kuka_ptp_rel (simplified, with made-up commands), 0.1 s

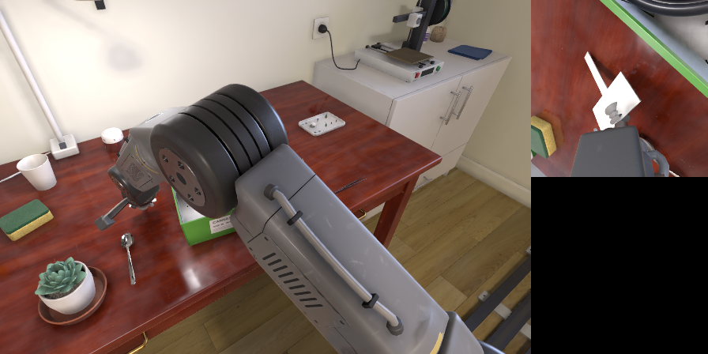R joints -20 51 -8 81 -4 21 74, 700 145 36, 48 1 -88, -71 -59 -39, 40. Torso joints 393. Base. Camera 105 187 582, 63 -42 -65, -55 -83 1

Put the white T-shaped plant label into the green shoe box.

PTP_REL {A1 0.10, A2 0.04, A3 0.09, A4 -0.25, A5 0.15, A6 0.55, A7 0.01}
